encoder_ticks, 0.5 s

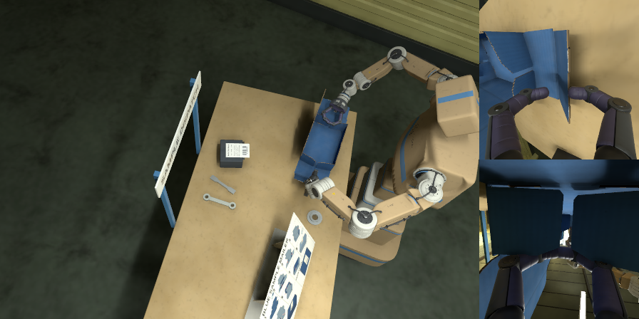R joints 73 40 -116 83 17 34 -22, 453 -74 874, 16 96 -22, -99 16 -2, 0, tips 0 -7 129, 0 3 130. L joints 94 52 -104 89 -54 23 43, 439 261 861, 6 -52 -85, 2 85 -52, 26, tips 0 21 128, 0 -22 131. Torso joints 455. Base. Camera 556 1094 2525, 13 -43 -89, -92 -38 6
2882,2504,732,2987,2241,2434,1796,0,0,-7,129,0,3,130,3117,2639,866,3066,1431,2314,2533,26,0,21,128,0,-22,131,455,0,0,2048

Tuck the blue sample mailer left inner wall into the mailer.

2858,2496,735,2966,2254,2448,1791,1,0,8,118,0,-20,111,3051,2708,911,3112,1547,2340,2503,26,0,20,131,0,-22,130,455,0,0,2048
